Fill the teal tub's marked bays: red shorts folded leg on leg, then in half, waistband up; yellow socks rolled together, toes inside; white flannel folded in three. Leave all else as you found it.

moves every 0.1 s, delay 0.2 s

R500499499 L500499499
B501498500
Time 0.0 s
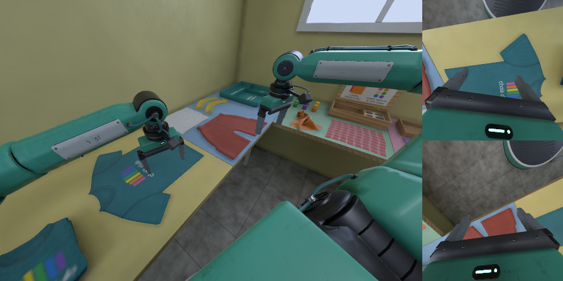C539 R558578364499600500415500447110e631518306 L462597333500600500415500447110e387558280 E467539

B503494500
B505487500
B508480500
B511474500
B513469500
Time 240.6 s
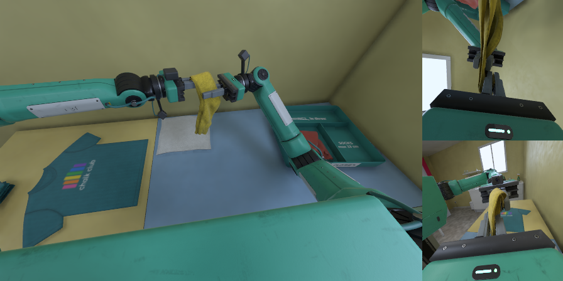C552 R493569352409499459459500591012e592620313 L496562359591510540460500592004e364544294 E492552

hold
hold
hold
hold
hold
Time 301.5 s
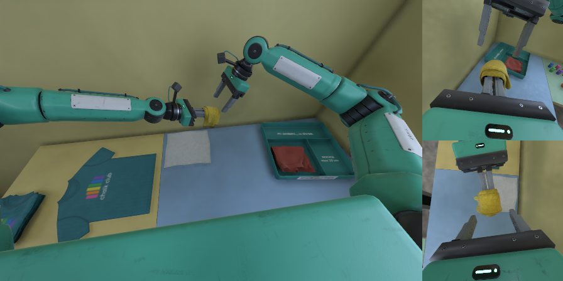C552 R510592369452587494467488593077e614568327 L499601364585538536539501408004e376544304 E492552

R488523497
R488522497
R489520497
R490517497
R492514497
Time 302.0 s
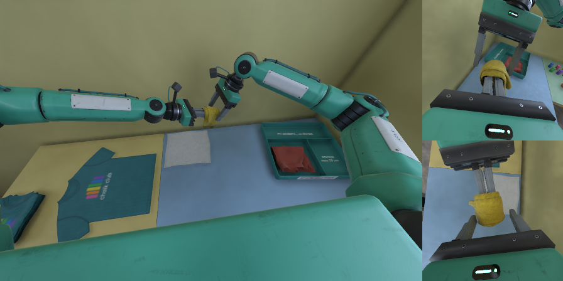C552 R504604368453588495467487594077e611574328 L499601364585538536539501408004e376544304 E492552

R494509498500500501481
R497504498
R500501498500500500466
R501499498
R501499498500500500490
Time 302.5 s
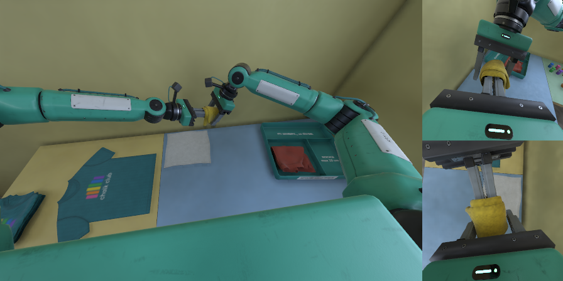C552 R500611367452588495467487594048e609578328 L500601364585538536539501408004e376544304 E492552

R500499498500500500490
R500499498500500500492
R500499498500500500490
R500499498500500500490
R500499498500500500490
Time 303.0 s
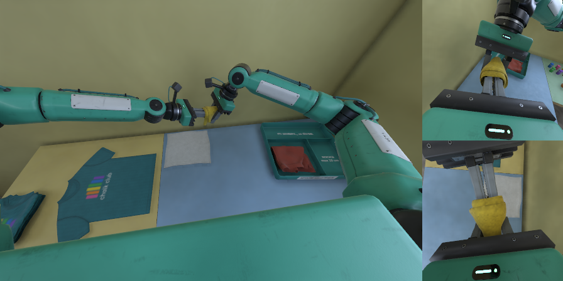C552 R500611367452588495467488594027e609578328 L499601364585538536539501408004e376544304 E492552

R500499498500500500490
R500499498500500500492
R500499499500500500492
R500499499500500500493
R500499498501500500493
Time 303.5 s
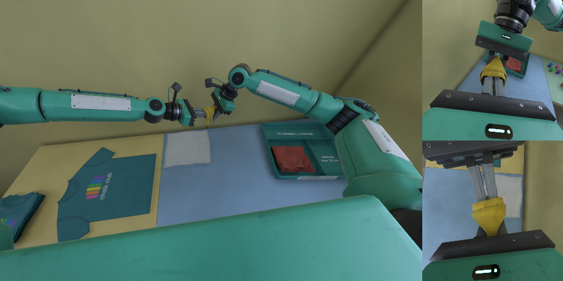C552 R500611367452588495467488594015e609578328 L500601364585538536539501408004e376544304 E492552

hold
hold
hold
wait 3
L500499500502500501514
L500499500505502502507
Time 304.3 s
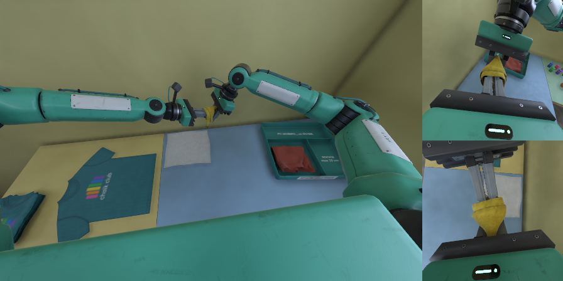C552 R500611367452588495467487594014e609577328 L500601364585538536539501408004e376544304 E492552

L500499499508503503500
L500499499511504504500
L500499499512505505500
L499498499512505505500
L497497498511505505500
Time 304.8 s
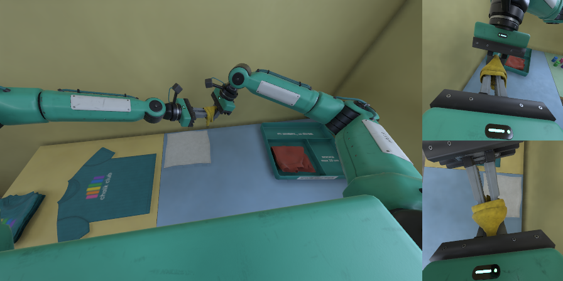C552 R500611367452588495467487594014e609578328 L499601364585538536534513407009e375545304 E492552

L496497498510504505500
R500499499 L496497497508503504500
L496497497507503503500
L495497496
L495497496502501501500
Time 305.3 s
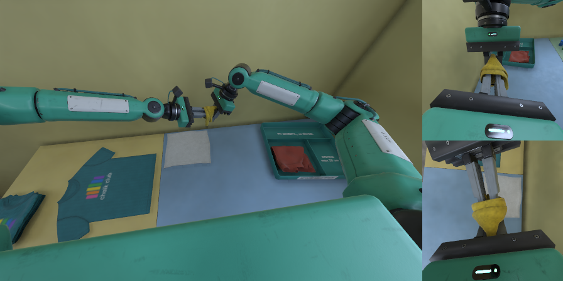C552 R500611366452588495467487594014e609577328 L498600363585538536524533409009e375544303 E492552

L495496497
L496497497501500500500
hold
L500499498
hold
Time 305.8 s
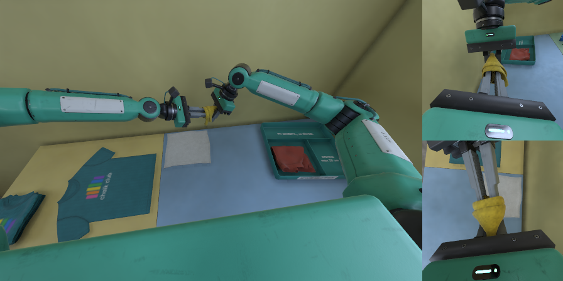C552 R500611367452588495467487594014e609578328 L495599362585538537522538410010e372543301 E492552

hold
L498498498502501501500
L495496497504502501500
L492495495507503503500
L489494494510505505500
L487493493513506506500
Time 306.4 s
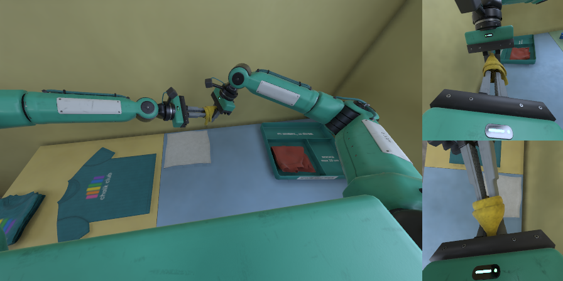C552 R500611367452588495467487594014e609578328 L493598361585538537519544412011e370544299 E492552

L485493492514506506500e483513485
L490495494509504504500e490512491
Le496507497
L501499499
hold
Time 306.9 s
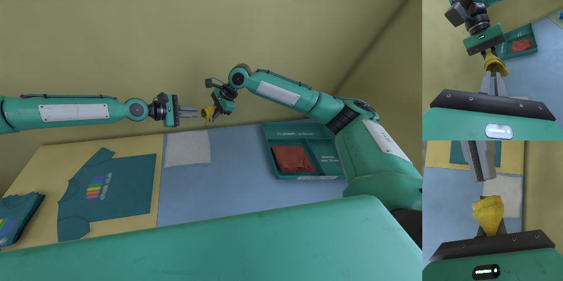C552 R500611367452588495467487594014e609578328 L488596359585538536508560420011e365546294 E492552

hold
hold
R509499499500501498500 L499499497502502502505
R519500501500501497500e509495496 L496499496505504504504
R529501502501502496500e516493492 L494499495508506507500
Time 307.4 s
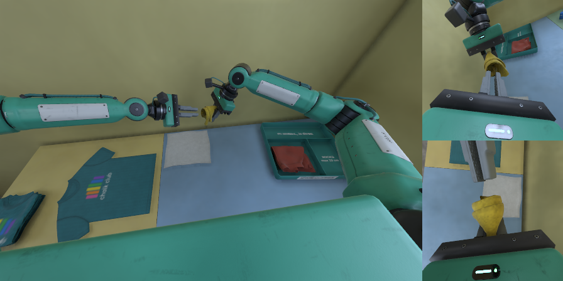C552 R502611367453588496468488594014e610577328 L487595359585538536506561421011e364546294 E492552

R537502502501503494500e521491489 L492499494510508510500
R541503503501503493500 L492499494512509511500
R541503504501503493500 L491500494512510511504e498501497
R540504503501503493500 L491501495511510511500e496499496
R540504503501503493500 L491501495511509511500e499499498
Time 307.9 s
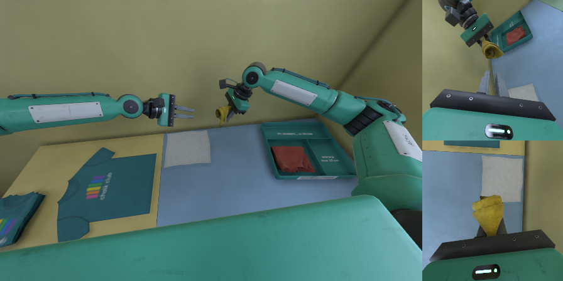C552 R519613368461592499470489595014e619574323 L483596357583545532486573433015e361547291 E492552

R540504502501504493500 L491501494511509511500
R540504502501504493500 L491500494511509511504
R540505502501503493500 L491500495511509511500
R540505502501503494500 L491501495511509511500
R539505502501503495500 L491501495511509511500
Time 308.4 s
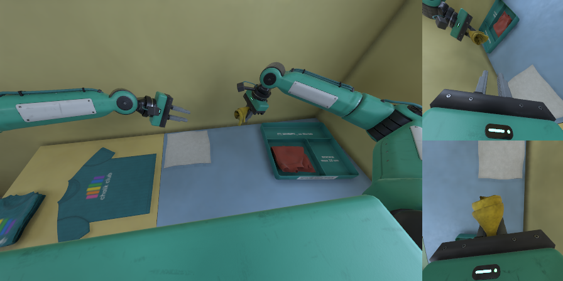C552 R541615370473596503475490596014e630571314 L478597355578556528460580455023e360545289 E492552

R539505503502503496500 L490501495511510511504
R539505502502503497500 L490502494510511511500
R538505501502503498500 L491503494508513510500
R538506501502502498500 L491505495506514509500
R538506501502502498500e515494480 L490507495506514509503
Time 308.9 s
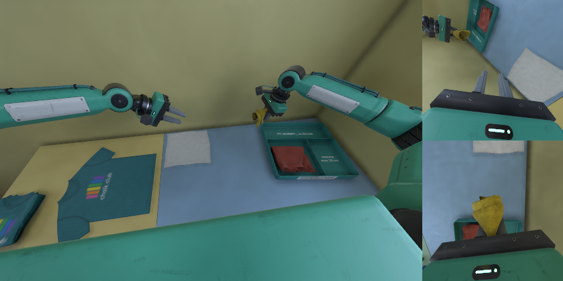C552 R566619372481598507480489597014e641569301 L472598352571566525435575484027e358543286 E492552

R538506501502502498500 L490508495506514510500
R538506500503502498500 L491510495506514510500e504500505
R538507499503503498500 L491511495506514509500e503500504
R537508499502503498500 L491512495506514509504
R537508499502502498500 L490514495506514510500
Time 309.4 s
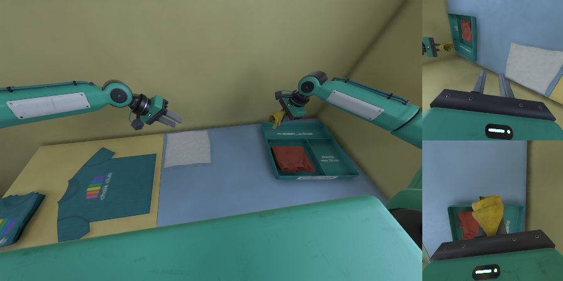C552 R585623372485598512482486597014e648567291 L468603350564575516423563509030e358545287 E492552

R537508500502502499500 L490515495507514510500
R537508500502502499500 L490515495507514509500
R537509499502503498500 L491515495506515509503
R538509499503503498500 L491516495506515510500
R537510499503502498500 L491517495506514510500e506498507
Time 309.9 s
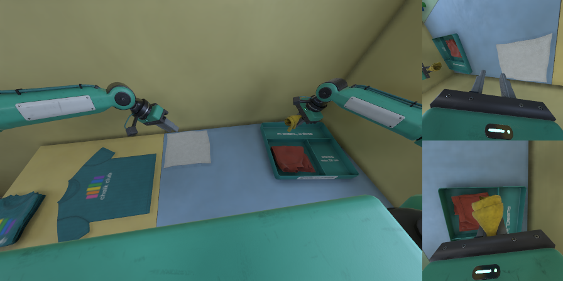C552 R606628372488598515486483597014e653565281 L462611348554584510420546538037e359546288 E492552

R537510499503502498500 L490517495506514509500e504498505
R537510498502503498500 L490517496506514509503
R536510498502503498500 L490517496507514510500
R536512499503502498500 L491517496506514510500
R536513499503502499500 L491516496504515509500
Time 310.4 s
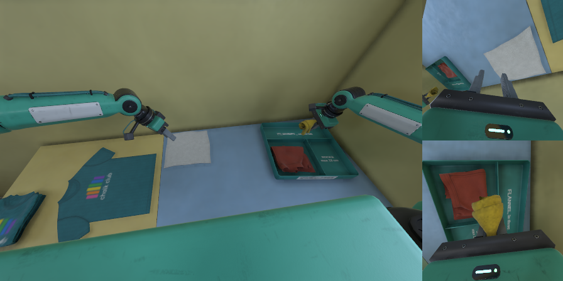C552 R627635371492598520489479597014e656563273 L457621347540591507428526564040e361546291 E492552

R536513499503503499500 L490516496502515509500
R535513499503503499500 L491517496501515509500
R533515498503502499500 L491517496501516509500e509500510
R533517498504502499500 L491518497501516509500e512499512
R533518499504502499500 L491519497501516509500
